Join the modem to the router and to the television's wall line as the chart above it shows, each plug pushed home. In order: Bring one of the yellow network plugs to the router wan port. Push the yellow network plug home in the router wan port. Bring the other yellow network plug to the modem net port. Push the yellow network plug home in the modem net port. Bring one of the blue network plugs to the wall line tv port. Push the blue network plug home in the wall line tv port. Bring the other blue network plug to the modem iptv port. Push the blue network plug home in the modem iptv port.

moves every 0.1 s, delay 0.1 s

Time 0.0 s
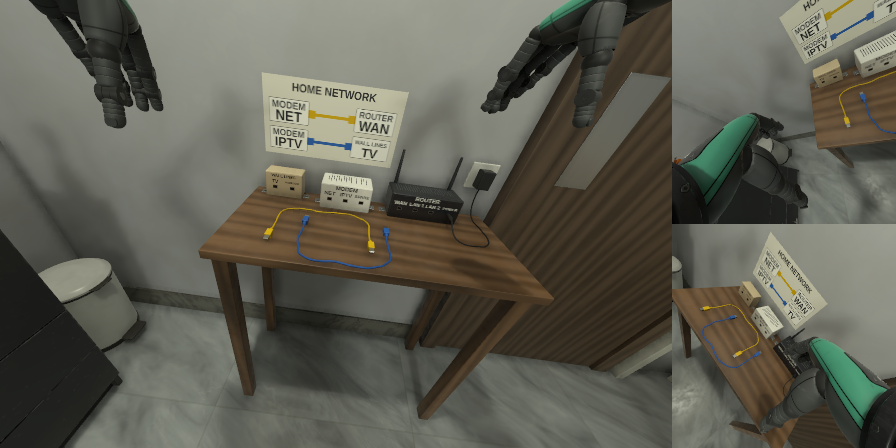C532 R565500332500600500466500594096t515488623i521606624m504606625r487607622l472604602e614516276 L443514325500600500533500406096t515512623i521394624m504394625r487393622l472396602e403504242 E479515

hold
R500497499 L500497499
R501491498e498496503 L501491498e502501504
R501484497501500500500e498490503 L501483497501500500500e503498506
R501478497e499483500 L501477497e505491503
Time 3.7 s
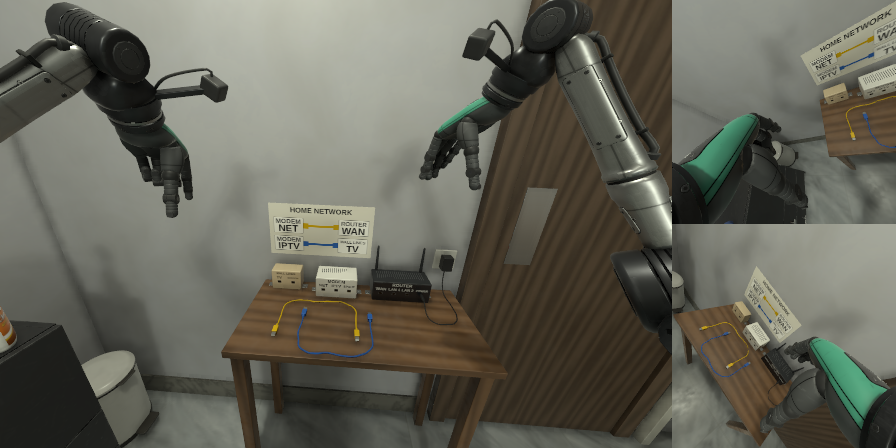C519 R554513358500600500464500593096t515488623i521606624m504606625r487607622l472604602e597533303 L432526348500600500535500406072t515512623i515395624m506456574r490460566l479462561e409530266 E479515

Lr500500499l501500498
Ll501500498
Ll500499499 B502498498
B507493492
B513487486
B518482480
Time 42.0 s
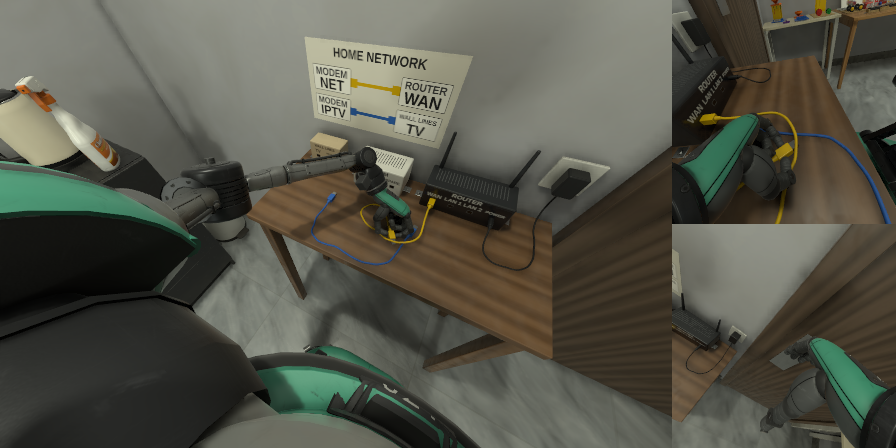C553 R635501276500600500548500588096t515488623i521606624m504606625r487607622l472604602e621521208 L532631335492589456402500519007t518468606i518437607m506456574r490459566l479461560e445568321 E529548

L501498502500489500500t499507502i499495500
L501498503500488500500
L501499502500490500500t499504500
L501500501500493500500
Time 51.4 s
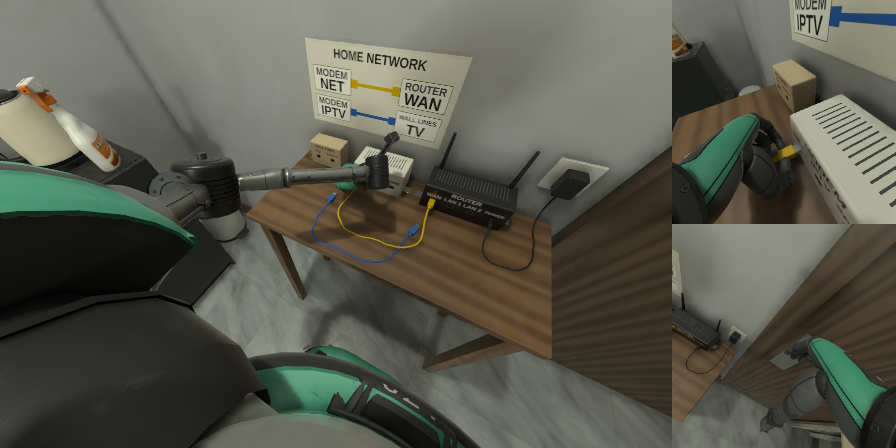C553 R635501276500600500548500588096t515488623i521606624m504606625r487607622l472604602e621521208 L513624382526589537582500442004t517467606i518441609m507455563r490457556l478458551e443565322 E529548

L503499504t503481490
L504499504t503482490m500500499r499500499l500500499
L504499504
hold
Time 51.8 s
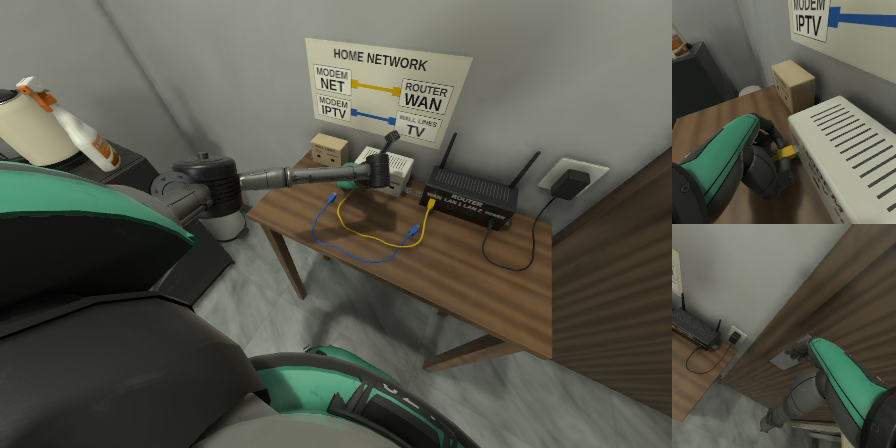C553 R635501276500600500548500588096t515488623i521606624m504606625r487607622l472604602e621521208 L514624383526589537582500443004t517467606i519441609m507455564r490457556l478458551e444565322 E529548

hold
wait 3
L503500502t502490495i502511494
L502500501t499500500i500501500
L502500499t500501500i500499500
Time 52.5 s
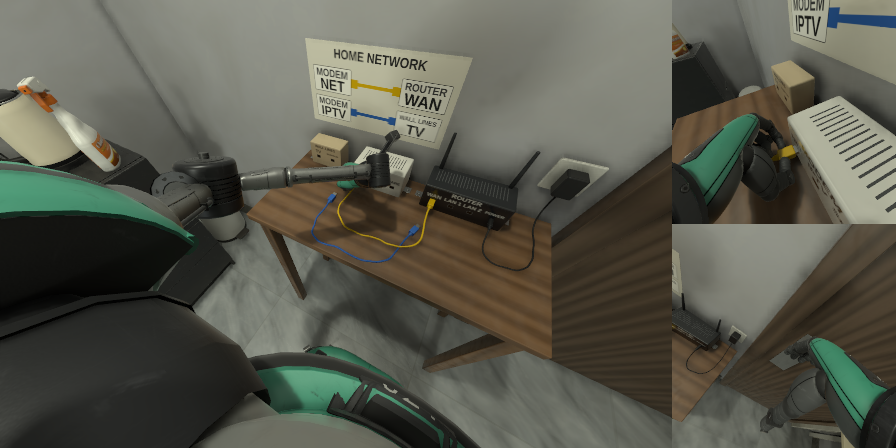C553 R635501276500600500548500588096t515488623i521606624m504606625r487607622l472604602e621521208 L514624383526589538582500442005t516467606i519440609m507455563r489457556l478458551e444565322 E529548

L501500498t500502501i499498500
L498501494500498501500t501503500i500498500e499498501
L495501490500495500500t500504500i500498499
L494501488500493500500i500498499
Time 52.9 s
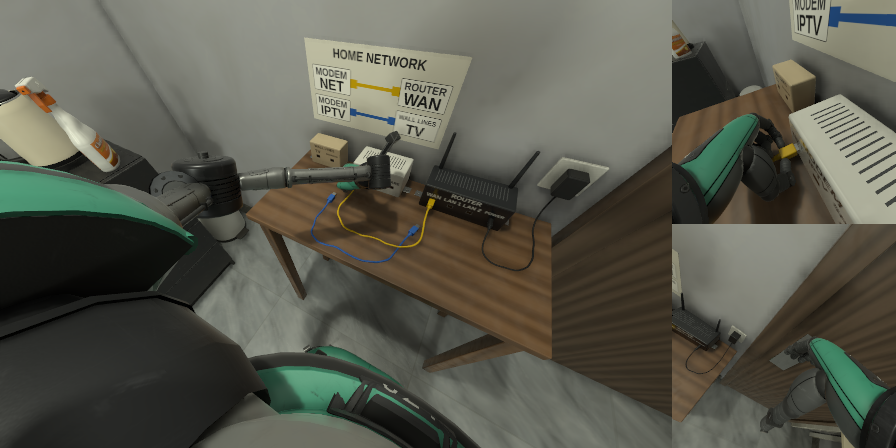C553 R635501276500600500548500588096t515488623i521606624m504606625r487607622l472604602e621521208 L513624381525589539584501445009t517470606i519437609m507455563r489457556l478458551e443565322 E529548

L495502489499493500500t500500499
L498501494t500499500i499498500m500501504r500502502l500501501
L499500498i499499500m500500506r500501504l501502505
Lt501500500m500500506l500501504
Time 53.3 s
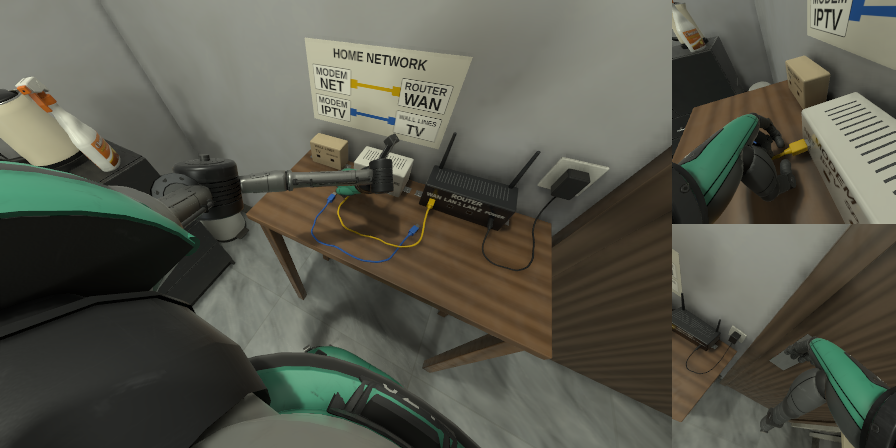C553 R635501276500600500548500588096t515488623i521606624m504606625r487607622l472604602e621521208 L512624378522589539587500450010t517471606i518435608m507456567r490459558l478460552e443566322 E529548

Lm500500506r500501506l500501503
Lm500501505l501502503
Lr500501505l501502503
Lt500497500i500504499m500500502l501500504
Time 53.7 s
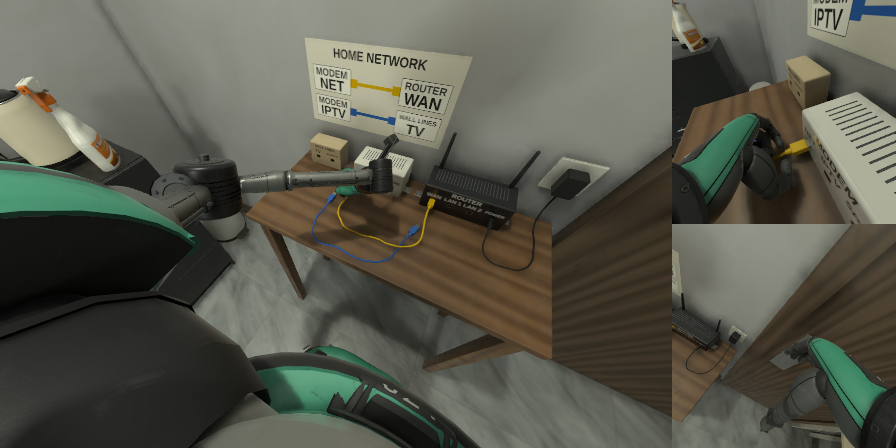C553 R635501276500600500548500588096t515488623i521606624m504606625r487607622l472604602e621521208 L511624378522589539587500450010t518471606i517435608m507457573r490460564l479462557e443566322 E529548

L500500500t500495500i501506499
hold
Li501505500
Li500505500
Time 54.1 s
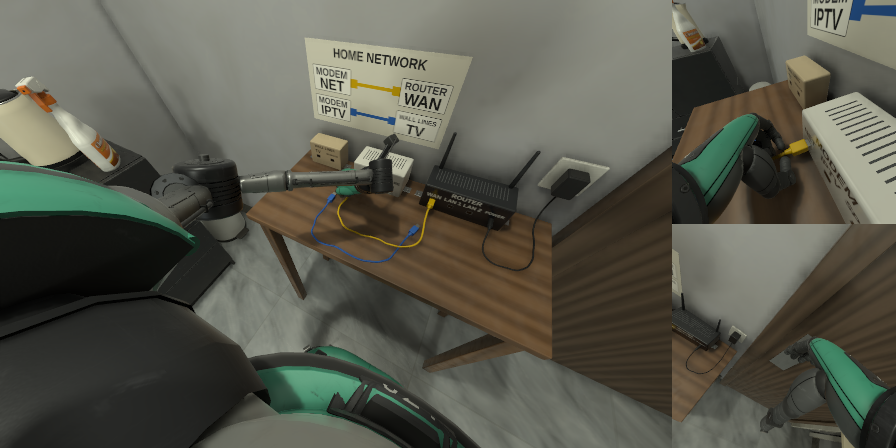C553 R635501276500600500548500588096t515488623i521606624m504606625r487607622l472604602e621521208 L511625378522589539587500450002t518466606i518441608m507456574r490460566l479461560e443566322 E529548

Lt500499500i500505500
Lt500498500i500505500
Lt500497500i500499500
Lt500496500i500499500
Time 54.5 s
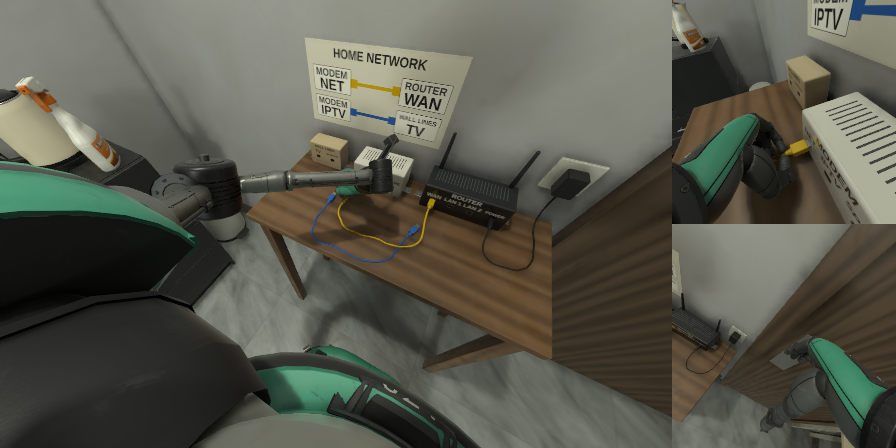C553 R635501276500600500548500588096t515488623i521606624m504606625r487607622l472604602e621521208 L511625378522589539587500450000t518464606i519445608m507456574r490460566l479461560e443566322 E529548

hold
Lt500496500
Lt500496500
Lt500496500
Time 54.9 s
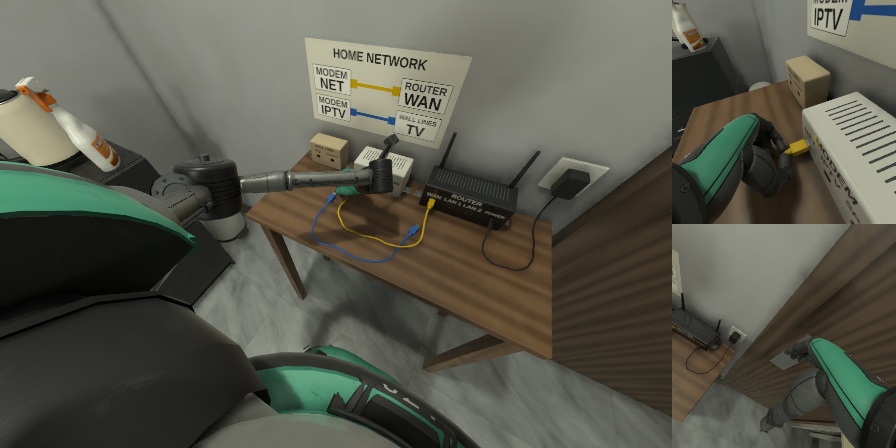C553 R635501276500600500548500588096t515488623i521606624m504606625r487607622l472604602e621521208 L511625378522589539587500450000t517460607i519444608m507456574r490460566l479461560e443566322 E529548

Lt500499499i500503499
Lt501497497i501506497m500500498r500500498l500500498
Lm500500497r500500497
Lt501496497m500500497l501500497
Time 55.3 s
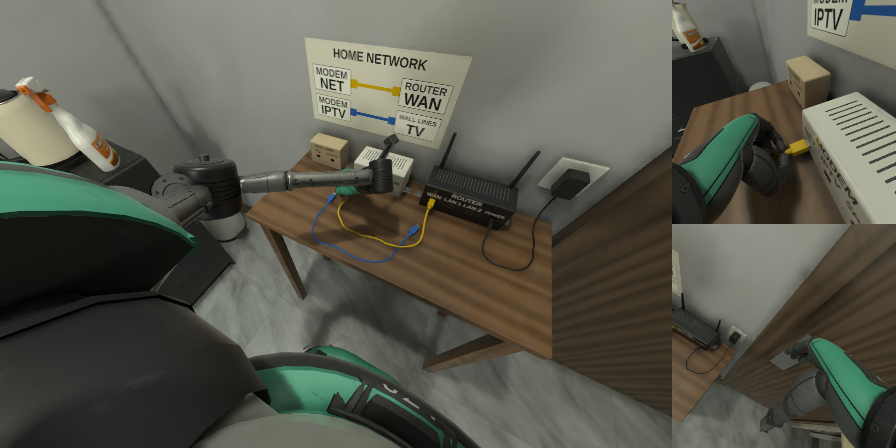C553 R635501276500600500548500588096t515488623i521606624m504606625r487607622l472604602e621521208 L511625378522589539587500450000t517461606i519444608m507456572r490460564l478461558e443566322 E529548

L501500501t501495497i501506497m500500497r500500497
Lt501494497m500500497r500500497l501499498
L502499503i501507497m500500497l500500498
L503499505t501493496i501507496m500500497r500500497l500500498
L505499508t502492496i502508496m500500497r500499498l500499498
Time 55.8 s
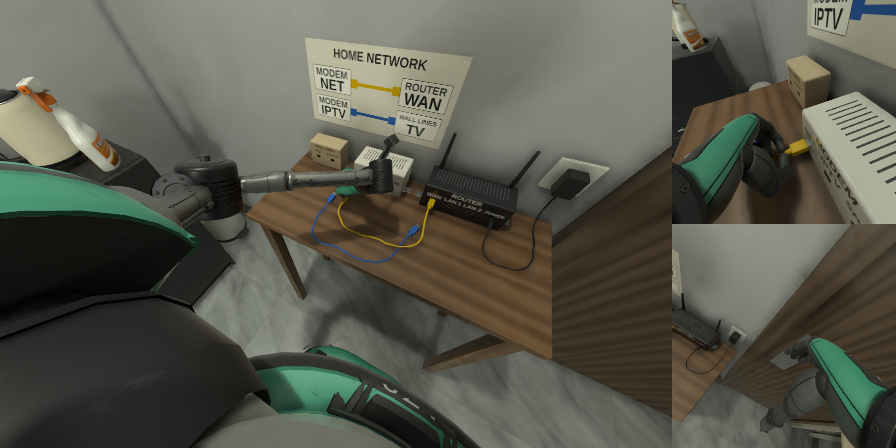C553 R635501276500600500548500588096t515488623i521606624m504606625r487607622l472604602e621521208 L512625378522589539587500450000t517461606i519445608m507456568r490460561l479460555e444566322 E529548

L507498510i502509495m500500497r500499498
L509497511t503491496r500499498l500499498
L509498512t504491495i502511493m500499498r500499498l500499498
hold
